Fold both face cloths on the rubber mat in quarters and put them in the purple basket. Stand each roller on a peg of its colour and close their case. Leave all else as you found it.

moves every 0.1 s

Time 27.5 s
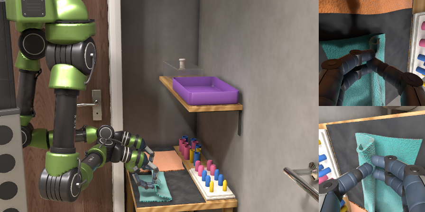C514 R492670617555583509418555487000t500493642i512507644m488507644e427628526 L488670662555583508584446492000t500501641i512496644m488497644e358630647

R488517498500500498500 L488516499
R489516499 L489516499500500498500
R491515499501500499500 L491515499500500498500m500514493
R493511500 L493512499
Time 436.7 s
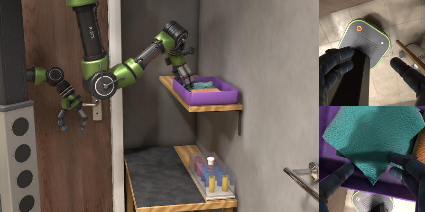C514 R525580663534593515541500409053t500464645i512535647m488534646e446569604 L406632676500600500598500481055t500537645i512464647m488464646e308561652

hold
hold
R500500499499500500500
R500500500498501499500t500503500i500497500m500497500
R500500500497501499500
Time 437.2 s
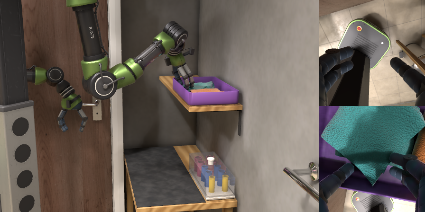C514 R525581663534593514541499409052t500464645i512534647m488534646e446569604 L406632676500600500598500481055t500537645i512464647m488464646e308561652

R500500500496501499500t500502500i500498500m500498500
R500500500t500506499i500495499m500495499
R501501500497500499500t500511498i500492499m500492499
R500500500t500511498i500491499m500491499
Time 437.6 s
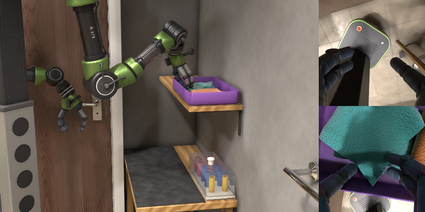C514 R526581663535593510540495409040t500471644i512529646m488529646e447569604 L406632676500600500598500481055t500537645i512464647m488464646e308561652

R500500500498500500500t500509498i500492499m500492499
R499499499t500505499i500494499
Rt500502501m500497500
Rt500499501i500500501m500500501
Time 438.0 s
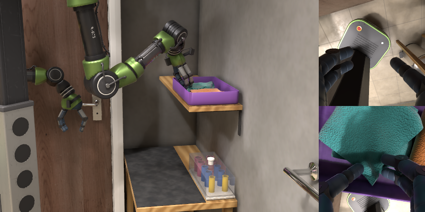C514 R526581663535593508540493409024t500479643i512521645m488521645e448569605 L406632676500600500598500481055t500537645i512464647m488464646e308561652

Rt500495502i500503501m500503501
Ri500503501m500503501
hold
Rt500501500i500499500m500499500
Rt500505499i500496499m500496499
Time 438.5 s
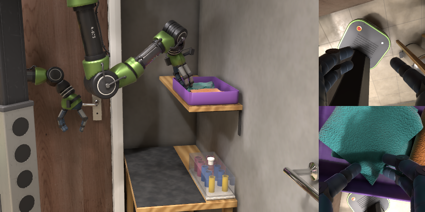C514 R526581663535593508540493409030t500476645i512523646m488523646e448569605 L406632676500600500598500481055t500537645i512464647m488464646e308561652

Rt500509497i500493498m500493498
Rt500509497i500493498m500493498
Rt500507498i500494499m500494499
Rt500504500i500496500m500495500
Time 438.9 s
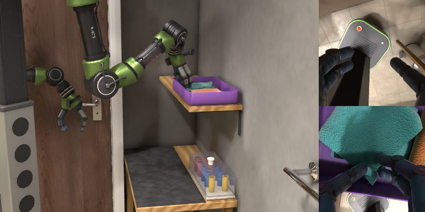C514 R526581663535593508540493409013t500485642i512516644m488516644e448569605 L406632676500600500598500481055t500537645i512464647m488464646e308561652

Rt500501501m500498501
Rt500494503i500504502m500504502
Rt500498502i500501501m500501501
Rt500496502i500503502m500502501
Rt500503500i500498500m500497500
Rt500500501i500500501m500500501
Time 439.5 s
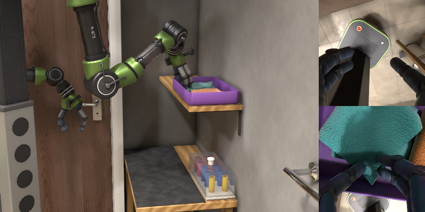C514 R526581663535593508540493409015t500483645i512516646m488516646e448569605 L406632676500600500598500481055t500537645i512464647m488464646e308561652

Rt500502500i500498500m500498500
Rt500499501i500500501m500501501
Rt500501500i500499500m500499500
Rt500504499i500497499m500496499
Rt500501500i500499500m500498500
Rt500504499i500496499m500496499
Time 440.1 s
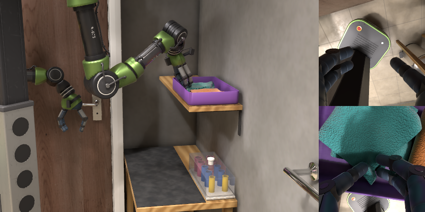C514 R526581663535593508540493409011t500486645i512515646m488514646e448569605 L406632676500600500598500481055t500537645i512464647m488464646e308561652

Rt500507497i500493498m500494498
Rt500500501i500499500m500499500
Rt500502500i500498500m500498500
Rt500505499i500496499m500495499
Rt500509497i500494498m500493498
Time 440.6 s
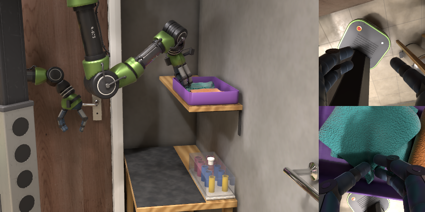C514 R526581663535593508540493409002t500490644i512510645m488510646e448569605 L406632676500600500598500481055t500537645i512464647m488464646e308561652

Ri500494498m500493498
Rt500506497
Ri500496499m500494498
Rt500506498i500496499
hold
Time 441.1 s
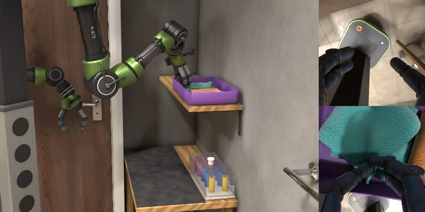C514 R526581663535593508540493409000t500493643i512505644m488508645e448569605 L406632676500600500598500481055t500537645i512464647m488464646e308561652

Rm500494498
Rt500506498m500493498
Ri500498499
hold
Rt500506497i500497499m500492497
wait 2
R500499499
R500498499
R501496498
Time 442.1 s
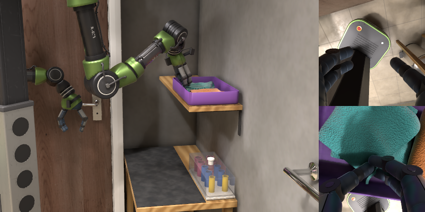C514 R526581663535593508540493409000t500494643i512504644m488508646e448569605 L406632676500600500598500481055t500537645i512464647m488464646e308561652

R501495497
R502494496500499500500
R503494495500498500500
R504495494500497500500
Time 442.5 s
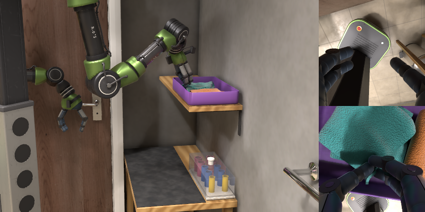C514 R527579662535593509542493409000t500494643i512504644m488507646e449569605 L406632676500600500598500481055t500537645i512464647m488464646e308561652

R505496493500497500500
R504497493500497500500
R505498492500497500500
R504498492500497500500
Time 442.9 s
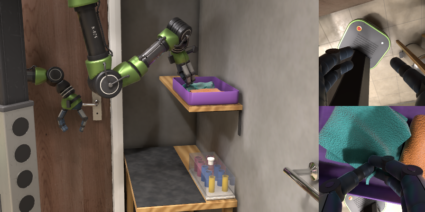C514 R529578660534593510545493411000t500494643i512504644m488507646e451568605 L406632676500600500598500481055t500537645i512464647m488464646e308561652

R504499492500497500500
R505499492500497500500
R505499492500497499500
R505499492500497500500
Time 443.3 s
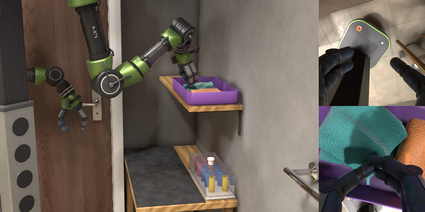C514 R531578657534593511548493413000t500494643i512504644m488507646e452568605 L406632676500600500598500481055t500537645i512464647m488464646e308561652

R505500492500496500500
R504500493
R504500494500497500500
R502500495
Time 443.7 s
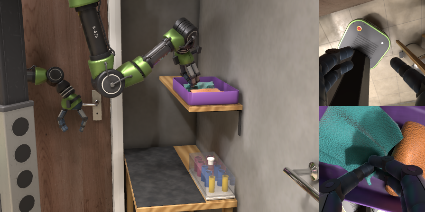C514 R533579655533593513551493415000t500494643i512504644m488507646e453568605 L406632676500600500598500481055t500537645i512464647m488464646e308561652

R502500497500498500500
hold
hold
R499499499
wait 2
R499499498t500505498i500499500m500494498
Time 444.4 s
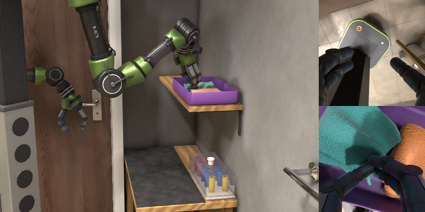C514 R533579655533593513553493415000t500494643i512504644m488507646e454568605 L406632676500600500598500481055t500537645i512464647m488464646e308561652

Rt500500499i500503501m500499499
R500499497t500494501i500507502m500504500
R500498497t500492502i500509502m500506501
R500498497t500489502i500509502m500509501
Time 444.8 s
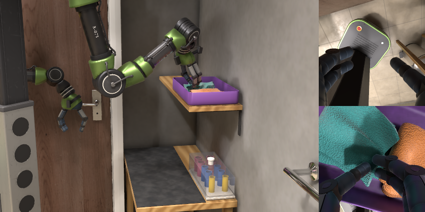C514 R533579654533593513553493415006t500488645i512511646m488511646e454568605 L406632676500600500598500481055t500537645i512464647m488464646e308561652

R500498497t500493501m500506500
R500498497t500494500i500506500m500505500
R501498497i500505500m500504500
R501498497t500496500i500506500m500504500
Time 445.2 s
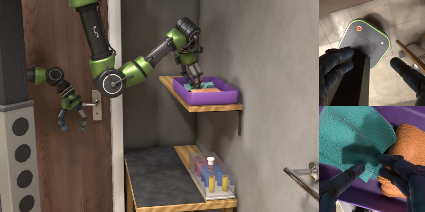C514 R534578654533593513553493415019t500481645i512517646m488518647e455568605 L406632676500600500598500481055t500537645i512464647m488464646e308561652

R501498496t500496500i500505500m500504500
Rt500496500i500505500m500505500
R500497497
Rm500502500
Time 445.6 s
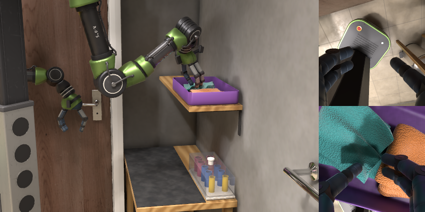C514 R534578653533593513553493415029t500477645i512523646m488523647e455568605 L406632676500600500598500481055t500537645i512464647m488464646e308561652

Rt500498500m500501500
R499497499500501499500t500499500i500501500
R499495499501502499500t500497500i500502500m500503500
R498491500501505498500i500502500
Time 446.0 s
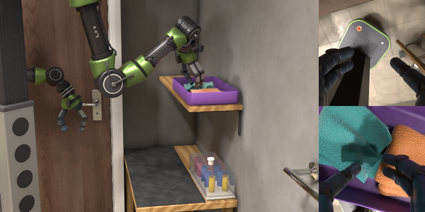C514 R534577653534593513551493414032t500474645i512524647m488524647e455568605 L406632676500600500598500481055t500537645i512464647m488464646e308561652

R498486500501507497500t500496500i500504500m500504500
R498482500501510497500
R498479500501513497500t500496500i500504500m500504500
R499479502502515497500i500503500
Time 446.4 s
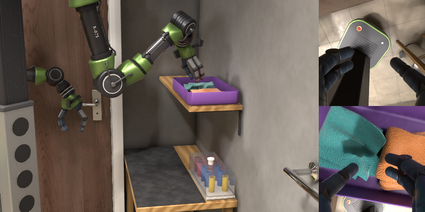C514 R534571653539592509540493409041t500470645i512528647m488528647e454568605 L406632676500600500598500481055t500537645i512464647m488464646e308561652

R499479505502515497500t500496500i500504500m500504500
R499480508503515497500
R499481509503515497500t500497500i500504500m500503500
R500483512504515498500
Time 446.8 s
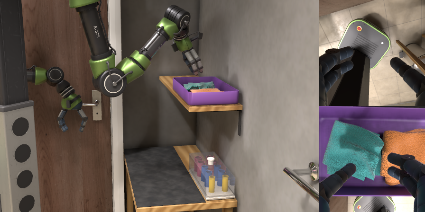C514 R534564655543590505522495403048t500467645i512532647m488532647e454568607 L406632676500600500598500481055t500537645i512464647m488464646e308561652

R500484513504515498500t500498500m500502500
R500487514504514498500m500502500
R500490513503512498500
R500493510503509499500
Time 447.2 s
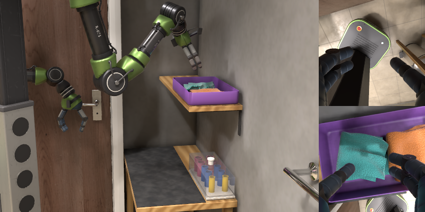C514 R535560660545589502507498400050t500465645i512533647m488533647e455567609 L406632676500600500598500481055t500537645i512464647m488464646e308561652

R500495507502506500500
hold
hold
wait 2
R496497500t500499500i500501500
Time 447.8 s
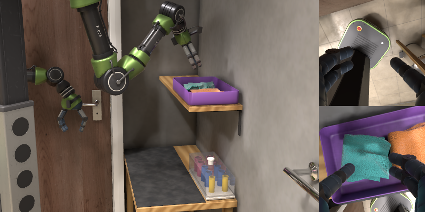C514 R535559662545589501503500400051t500465645i512533647m488534647e456567610 L406632676500600500598500481055t500537645i512464647m488464646e308561652

R493495501500501499500t500498500i500502500m500502500
R486490502
R480487504t500497500i500504500m500503500
R473484506500501500500i500503500
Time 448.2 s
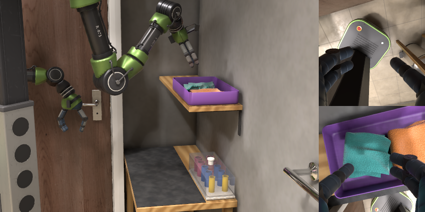C514 R532557663545589501502500400054t500463645i512535647m488535647e455567611 L406632676500600500598500481055t500537645i512464647m488464646e308561652

R469483508t500496500i500504500m500504500
R466485510
R464488511500501500500t500496500i500504500m500504500
R463491512
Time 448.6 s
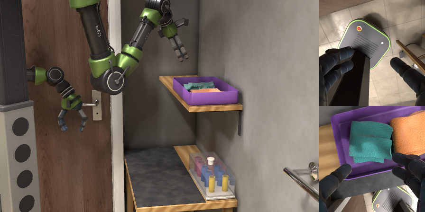C514 R521552666546589500501500400062t500460645i512539647m488539647e452567612 L406632676500600500598500481055t500537645i512464647m488464646e308561652

R464492513t500497500i500503500m500503500
R466493513500501501500
R468495512t500498500i500502500m500502500
R473497511
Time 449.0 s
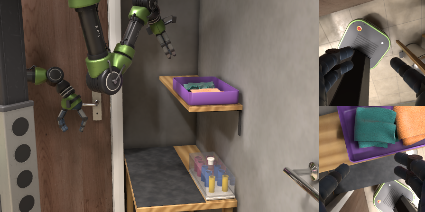C514 R509550671545589499500500400067t500457645i512542647m488542647e449568614 L406632676500600500598500481055t500537645i512464647m488464646e308561652

R478498509501501500500
R485499506
R489499503
R494500501500500500500
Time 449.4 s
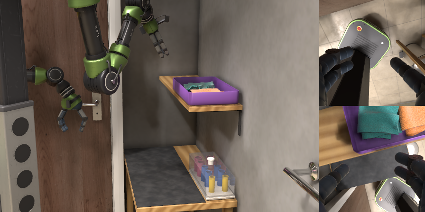C514 R503549674545589500499500400069t500456645i512542647m488542647e447568614 L406632676500600500598500481055t500537645i512464647m488464646e308561652

hold
hold
hold
hold
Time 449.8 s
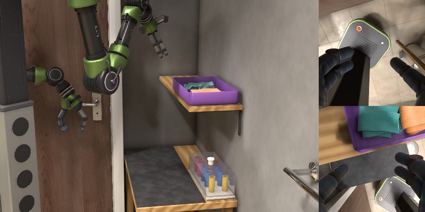C514 R503549674545589500499500400069t500456645i512542647m488542647e447568614 L406632676500600500598500481055t500537645i512464647m488464646e308561652

hold
hold
hold
hold
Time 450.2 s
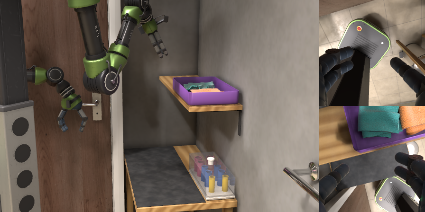C514 R503549674545589500499500400069t500456645i512542647m488542647e447568614 L406632676500600500598500481055t500537645i512464647m488464646e308561652

hold
hold
hold
hold
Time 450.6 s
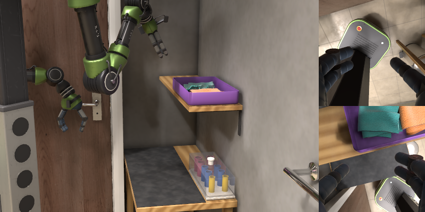C514 R503549674545589500499500400069t500456645i512542647m488542647e447568614 L406632676500600500598500481055t500537645i512464647m488464646e308561652

done
